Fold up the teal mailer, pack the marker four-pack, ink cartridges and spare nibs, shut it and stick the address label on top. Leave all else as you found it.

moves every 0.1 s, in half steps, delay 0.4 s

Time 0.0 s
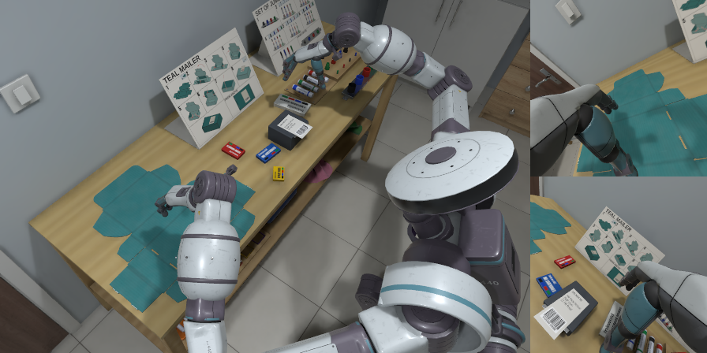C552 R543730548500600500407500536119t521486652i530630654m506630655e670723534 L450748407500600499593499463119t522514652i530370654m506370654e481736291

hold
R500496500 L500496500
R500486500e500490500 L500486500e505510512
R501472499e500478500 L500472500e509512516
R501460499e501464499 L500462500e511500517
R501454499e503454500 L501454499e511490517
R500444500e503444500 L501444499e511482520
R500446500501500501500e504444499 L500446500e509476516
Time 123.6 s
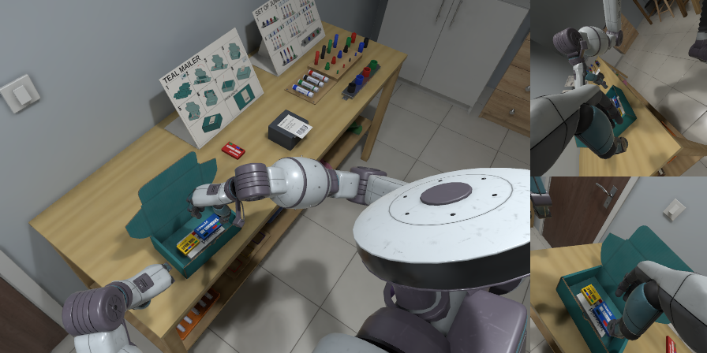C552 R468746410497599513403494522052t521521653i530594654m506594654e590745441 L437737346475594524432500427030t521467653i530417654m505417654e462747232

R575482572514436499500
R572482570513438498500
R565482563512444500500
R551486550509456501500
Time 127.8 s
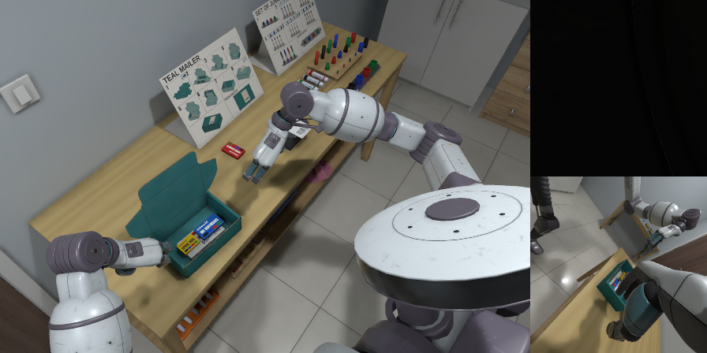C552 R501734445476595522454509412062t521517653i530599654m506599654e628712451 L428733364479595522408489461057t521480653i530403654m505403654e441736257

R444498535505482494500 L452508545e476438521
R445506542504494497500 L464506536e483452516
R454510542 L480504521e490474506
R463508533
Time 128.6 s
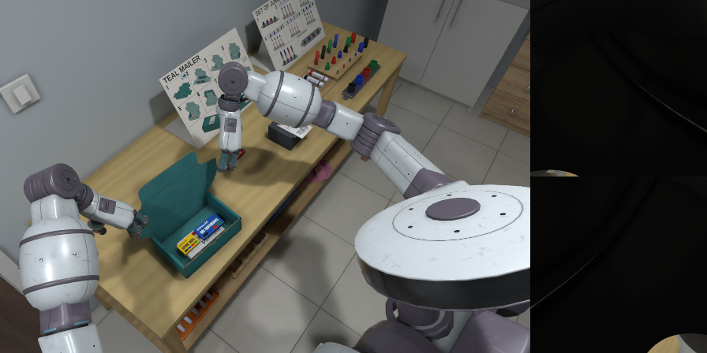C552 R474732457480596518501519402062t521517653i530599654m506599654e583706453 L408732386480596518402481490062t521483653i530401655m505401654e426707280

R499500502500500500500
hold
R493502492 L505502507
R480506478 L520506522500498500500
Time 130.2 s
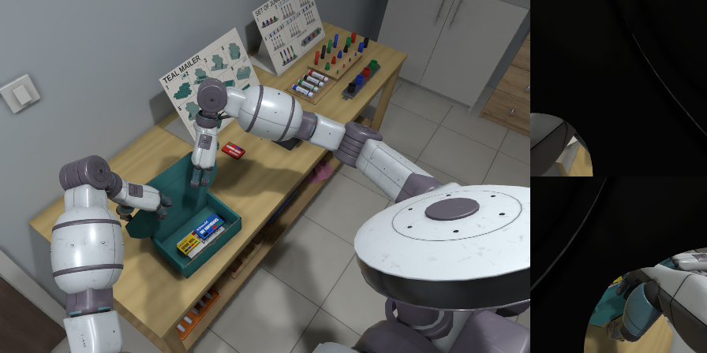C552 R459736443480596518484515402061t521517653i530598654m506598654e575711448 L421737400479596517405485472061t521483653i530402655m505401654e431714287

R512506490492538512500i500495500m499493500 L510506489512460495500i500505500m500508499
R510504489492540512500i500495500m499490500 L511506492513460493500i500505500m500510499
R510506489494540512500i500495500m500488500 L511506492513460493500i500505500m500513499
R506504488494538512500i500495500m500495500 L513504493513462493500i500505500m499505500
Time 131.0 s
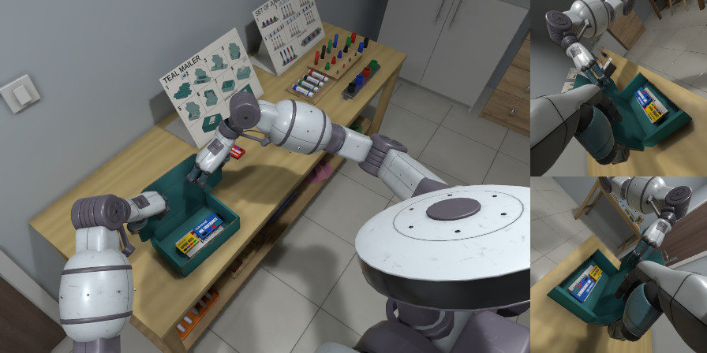C552 R463737439477595521429498429049t519518653i530587654m506587655e598724447 L426738396477595520438502421048t519481653i530413655m506412654e435727264

R499504488501508503500i500495500m500494500 L511504501504492500500i500505500m500505500
R499504488499506502500i500495500m500495500 L510504503504494500500i500505500m500505500
R499502488498508504500i500495500m500495500 L510504503503492499500i500505500m500505500
R498502490498510504500i500495500m500494500 L510504503504490497500i500505500m500505500
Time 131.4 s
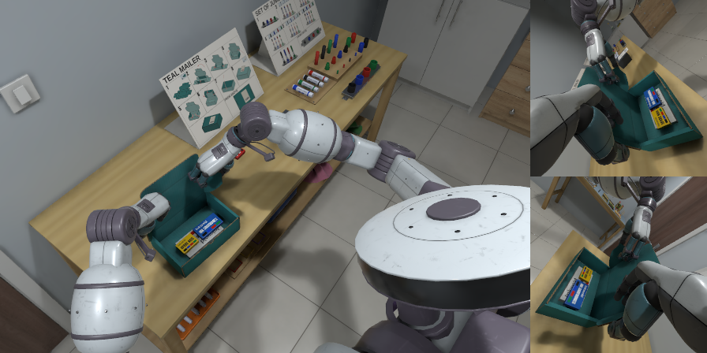C552 R464738437476595521418491444043t519518653i530582655m506582655e602727445 L428739396476595521454508412043t519482653i530418655m506417655e437730260

R497502492498512504500i500495500m500495500 L510502503504488497500i500505500m500505500
R496502494497512505500i500495500m500495500 L507502504505488498500i500505500m500505500
R496502494500504504500i500495500m500494500 L505502503504496502500i500506500m500505500
R501504494508490502500i500495500m500494500 L506504501501510507500i500506500m500505500
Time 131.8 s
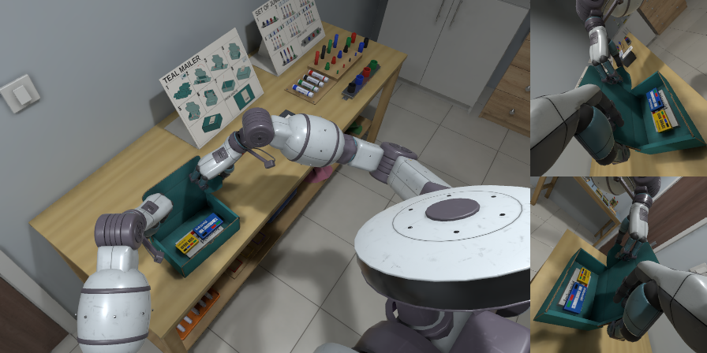C552 R464739434475594522414489449037t520517653i530575655m506575655e604728445 L430739396475594522460510409037t519482653i530425655m506425655e439733259

R501504494509482500500t502508500i500498500m500499500 L506502501500518509500i500505500m500505500
R498502495505488498500t502516498i500495497m500499498 L505502503t502488499i500503498m500501499
R494500495t502524496i499490495m500497497 L504502504499504502500t502479497i500507496m500502497
R494500495500500500500t502526495i499488495m501494497 L504502504t503472495i499511494m500504497
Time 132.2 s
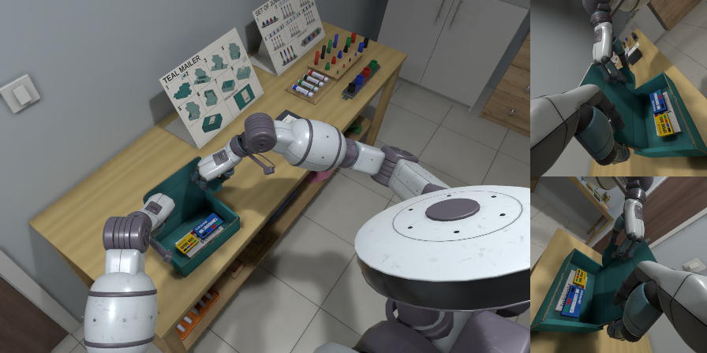C552 R464739433474594523412487454032t520517653i530569655m506569655e605730444 L432740397474594523465513407031t520482653i530431655m506430655e440735258

L503500504t503477496i499510496m500505498
R499498497t502515497i500492498m500493499 Lt502483496i500509497m500506498
Rt501508499i500494500m500495500 Lt502486497i500509498m500506499
Rt501509498i500493499m500495499 L502500501t501487497i500510497
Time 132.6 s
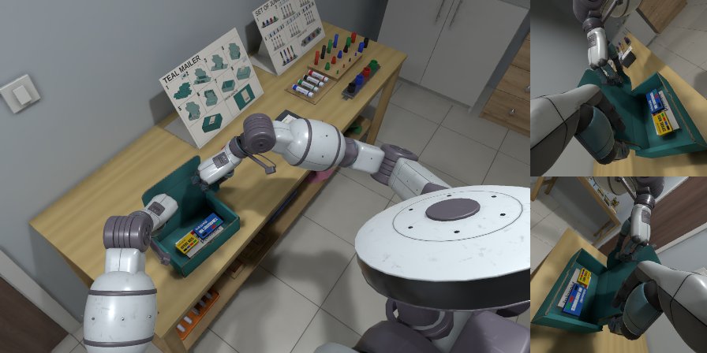C552 R463739432472593525416489447014t521529652i530562652m506565653e604729444 L433740397472593525457511410018t520474653i530438653m506434653e439734258

Rt501511497i500494497 Lt501490498i499507498m500505500
Rt502516496i500491496m500494498
Rt502517496 Lt502486496i499507497
R500500500502500501500t502518495i499490496m501493497 Lt502482495i499509496m501505498
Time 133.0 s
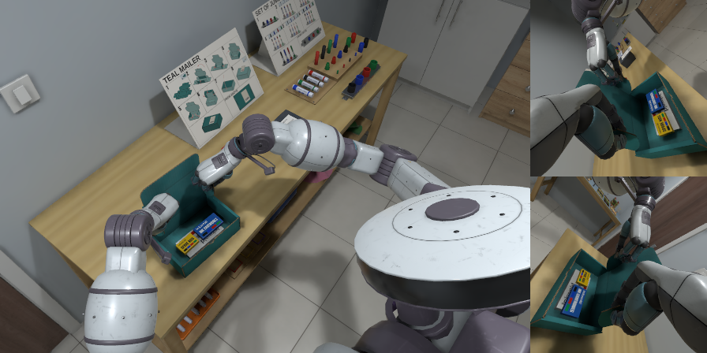C552 R463739431472593525416489447000t522539651i529557652m506561653e604729444 L433740398472593525457511410000t522461651i530444651m506439652e439734259

R503506495504500504500t502520494i497489495 L505506498504500504500t502481494
R508510488510500512500t502521493 L513510493510500512500t503478494i499509496m501506498
R517516480515500519500i495491495 L521516486518500518500
R523520476520500523500 L523520480522500522500i500510495m500505497
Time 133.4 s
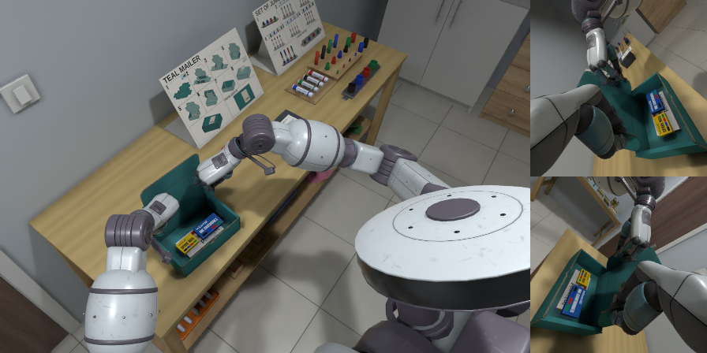C552 R463739431472593525416489447000t522538652i531555652m506560654e604729444 L433740398472593525457511411000t521463652i530446652m506441653e439734259

R524522474523500525500 L525524477523500525500
R523524476525500526500t503521494i497489495 L522526478523500525500
R521526477525498526500 L522528478525500526500
R520528479523498525500 L522530480525500526500
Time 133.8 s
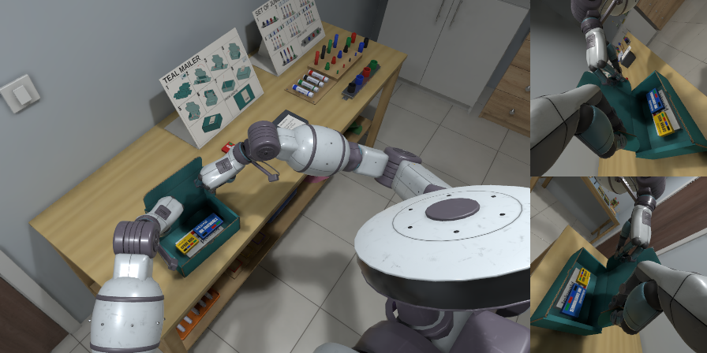C552 R465741429464587532417486446000t522539652i532555652m507559654e613733442 L436742396464587532455514412000t521462652i530445652m506442654e443738251

R520530479523500525500 L521532481525500526500
R517532480525500526500t504522493i494490495 L520534483525500526500
R516534481525500526500 L517536484525500526500
R515534483524500528500 L516536486523498525500
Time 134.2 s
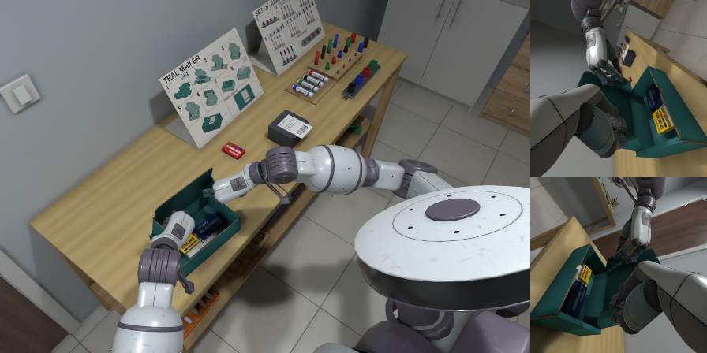C552 R469745425449573546421480443000t522538652i534554652m507559654e626740435 L440746392449573546452520414000t521462652i533446652m506441653e452745238

R513536484524498528500i494489494 L513538487522498527500
R512536486525498526500 L513540488524500528500
R508538488525500526500 L510540489524500528500i495511495m501506497
R507538490523500525500 L511540492523500525500
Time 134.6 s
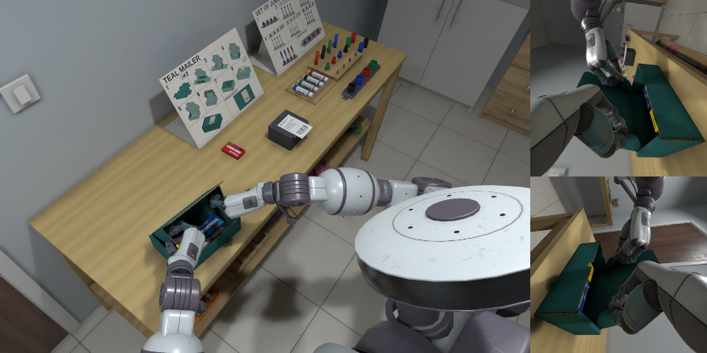C552 R472750423438556555424476440000t522538653i534554652m507559654e635747426 L443751390439556555449525418000t521462652i533446652m506441653e461751229

R505526494516500517500 L507530495516500517500
L504514497t505479493m501507496
hold
hold
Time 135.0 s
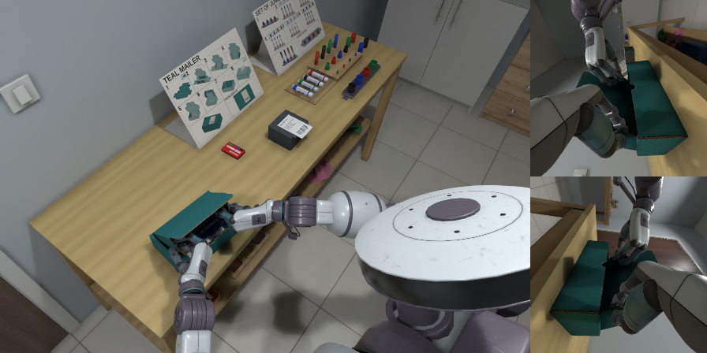C552 R474757420429531563430472434000t522539652i531555652m507559654e645760406 L445758388429532563443528423000t521462652i531445652m506441654e481762221

L497502496t504483495i499509496m500505497
Rt505521493i497487493 L493502492t501494499i500503499m500502499
L489500490t500501500i501500500m500500499
L488502489i501499501m500500499
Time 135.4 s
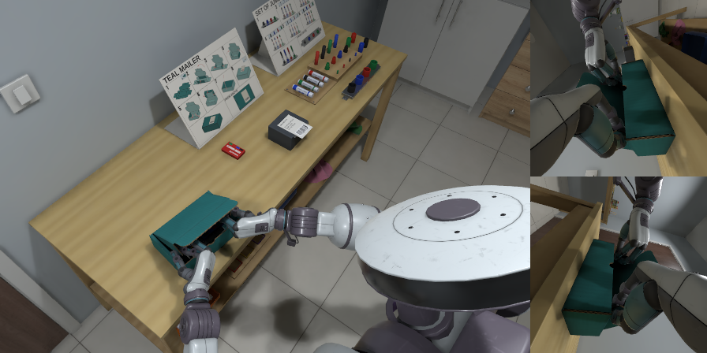C552 R475759420427524564431472433000t522539652i531555652m507559654e646762403 L446760387428525565442528424000t521462652i529445652m507441654e484764221

L489502490m500500499
L494500490t501500500i500498501
L510494480t501502500i500493502m500499500
L530488468t501506500i500489501m501494499
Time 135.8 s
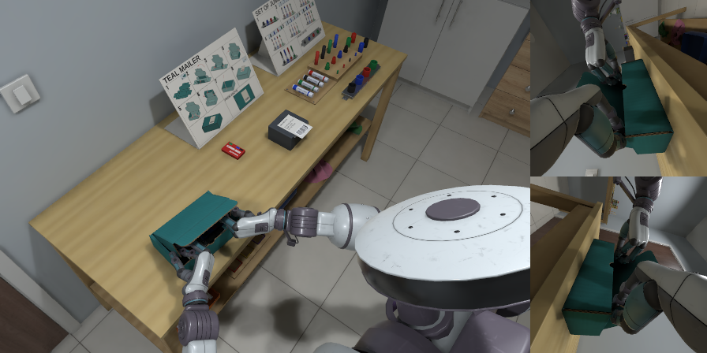C552 R475759420427524564431472433000t522539652i530556652m507559654e646762403 L445760386428524565442528424002t520464653i530445652m506439654e483763219

L545482456t501508500i500483502m501489498
L544480448500498500500t501509500i500480502m500482499
L512484441493490492500t501505501i500484501m499485501
L473488435486484484500t500501501i500490500
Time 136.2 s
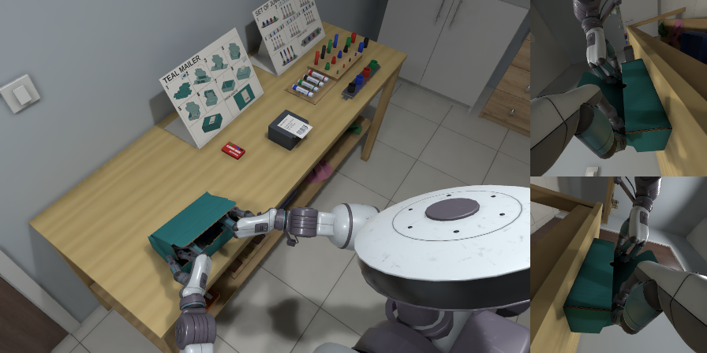C552 R475759420427524564431472433000t522539652i530555652m507561654e646762403 L444760383428525565442528424005t520465653i530442653m506437655e484762217

L442492428480480477500
L427494427478476473500t500499500i500497500m500498501
Rt507520494m500491496 L420484437474474471500t500503500i500495500m500495501
L421474458473472469500t500507500i500492500m500492500e437472518
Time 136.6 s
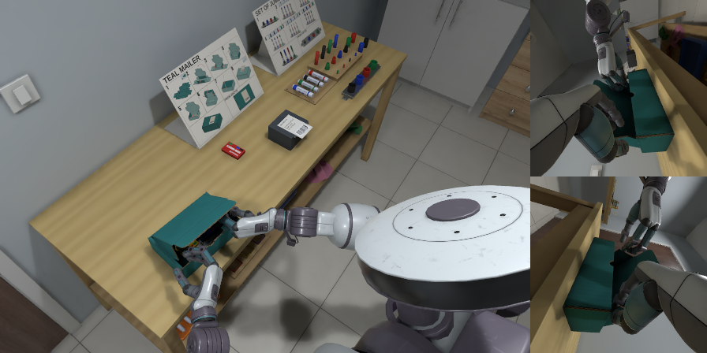C552 R475759420427524564432472433000t522539652i530555652m507561654e646762403 L452756372427527562444528422033t521474653i530421655m506419653e491761207

L428458492473470469500t500508500i500492500m500492500e442512578
L438448525473470469500t500505500i500494500e452550639
L446442544473472469500t500501500e457562682
L451442552473474469500t500498500m500499500e460554708
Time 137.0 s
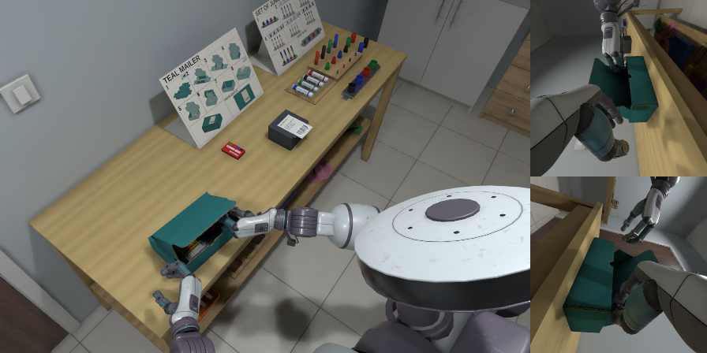C552 R475759420427524564431472433000t522539652i530555652m506561655e646762403 L436754355426552542465523409041t521475654i530414655m506414655e481750201

L456442556472474470500e464534722
L461448563473472469500t500501500i500497500m500497500e470512732
L471452575472470468500t500505500i500494500m500494500e463480723
L482460585469470464500t500508500i500491500m500491500e452450705
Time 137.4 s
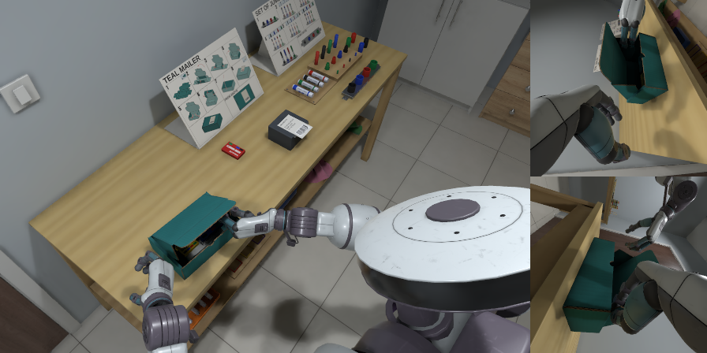C552 R475759420427524564431472433000t522539652i530555652m506560655e646762403 L424747357433572519486513402053t521481654i530407655m506407655e473758223

L491464598465466462500t500510500i500490500m500489500
L500472610465466462500t500511500i500489500m500489500e457410678
L509480606468470466500t500512500i500489500m500489500e428384611
L513488590473474469500t500512500i500489500m500489500e404364552
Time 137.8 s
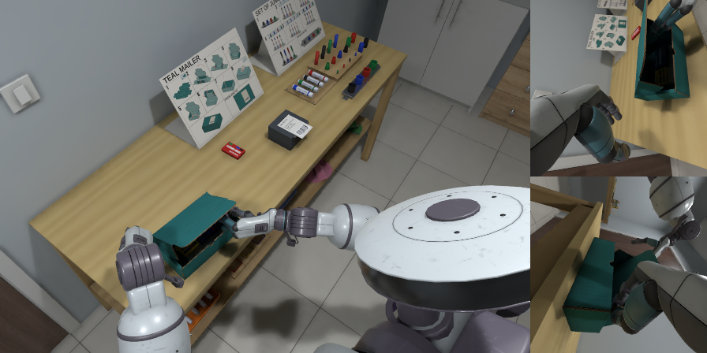C552 R475759420427524564431472433000t522539652i530555652m506560655e646762403 L416736370454588489509492401059t521482654i530402655m506403655e462758277

L511496575477474470500t500507500e413364534
L529512584477472470500e451386558
L550526597477474470500e486412580
L571542599480476472500e515444586
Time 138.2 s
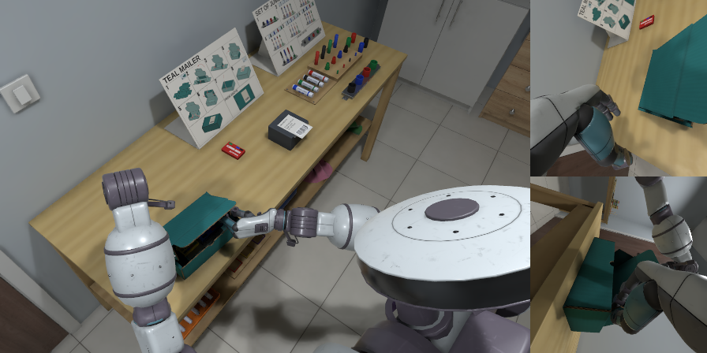C552 R475759420427524564431472433000t522539652i530555652m506560655e646762403 L417732388480591462523467409083t521494654i530390655m506390655e453742300

L579552587485480477500e521456573
Rt508521493i499488494m501491494 L570558569488484480500e516460553
L553558551492486485500e506462537
L528558528497492492500e496478512
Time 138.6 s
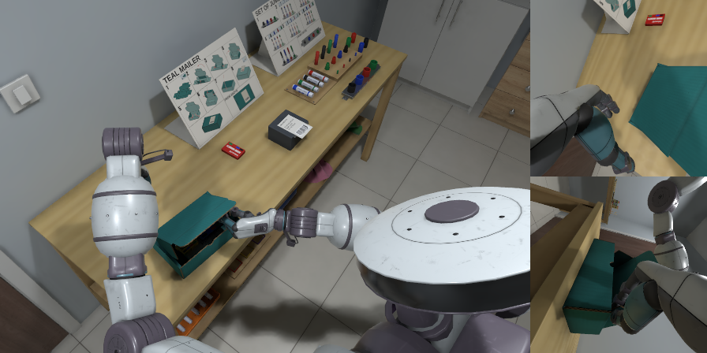C552 R475759420427524564431472433000t522539652i530555652m506560655e646762403 L425734406512581443531442425098t521501654i530383655m506383655e442715317

Ri502491496m499492495 L512550513e492492494
L504532502e492500489
hold
Rt507520494i499487494m501491495
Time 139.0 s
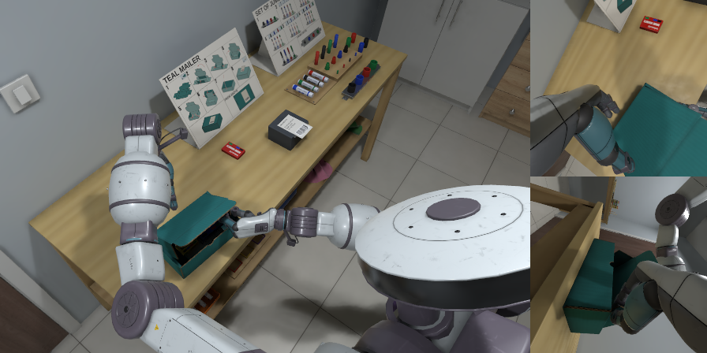C552 R475759420427524564431472433000t522539652i527556652m507560654e646762403 L438743418528573437531431434098t521501654i530383655m506383655e444708326

hold
hold
Ri500489495
Lt500501500i500499500m500499500
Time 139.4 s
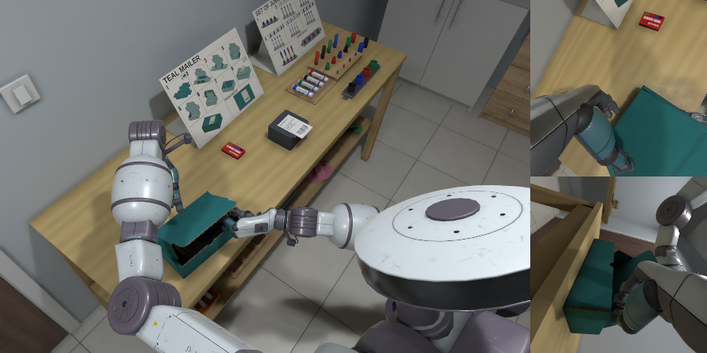C552 R475759420427524564431472433000t523539652i530556652m505560654e646762403 L439750420529573438531431434098t521501654i530383655m506383655e443706325

L499512497498500499500e496498498
Rt506519495i502491496 L500532491496500498500t501502500i500498500e491496491
R502500501t503510498i502495498m501496498 L502542487498500499500t501501500e490504484
R504500504t500499500i499500500m500500499 L504540488504500502500t500494501i500504501m500502500e493514478
R507500508i499500500m500501500 L506528492t500500499i500500499m500501500
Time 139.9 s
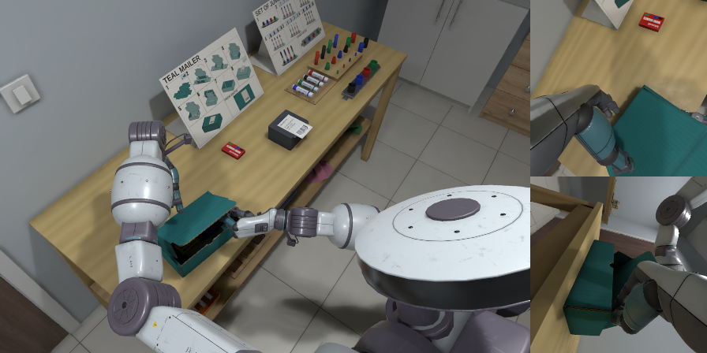C552 R475759420427524564431472433000t522539652i526556652m504560654e646762403 L439750420529573438531432434099t521502654i530383655m506383655e443706325

R509500509i499501500 Lt500501500i500498500
R507500508t501500500m500500499 L500504500t500492501i500504501m500504500
R507500508t501500499i499505501m500500499 Lt501481501i499512501m500507499
R515496497t502496500i498510501m500505499 Lt501476501i499515501m500508500
